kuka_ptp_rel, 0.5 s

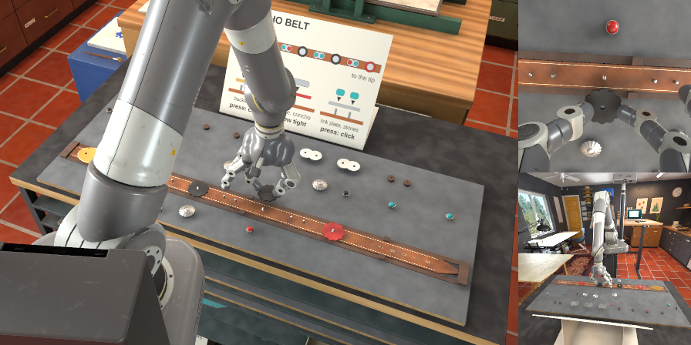R joints 33 31 7 123 -16 31 -100, 457 -198 67, 0 0 -100, 30 95 0, 27, tips 0 -25 176, 30 94 176, 0 25 178, -30 95 176. Torso joints 830. Base. Camera -344 -231 958, 69 5 -73, 7 -100 1

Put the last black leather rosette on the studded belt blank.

PTP_REL {A1 0.32, A2 -1.26, A3 -0.31, A4 4.66, A5 0.67, A6 -3.95, A7 1.51}
GRIP(12.2)
